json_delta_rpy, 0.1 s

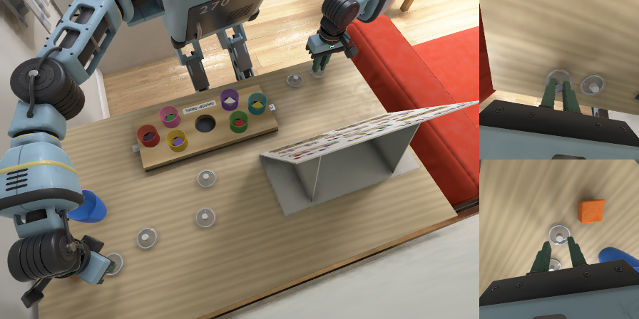R 592 -589 58, -1 0 -100, -81 -59 1, 33. L 338 198 41, -1 0 -100, -16 -99 1, 15. Base. Camera 784 -329 732, -37 19 -91, 48 88 -1

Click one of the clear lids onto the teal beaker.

{"left": {"position": {"x": 3.1, "y": -20.9, "z": 10.2}, "grip": 0.00}}
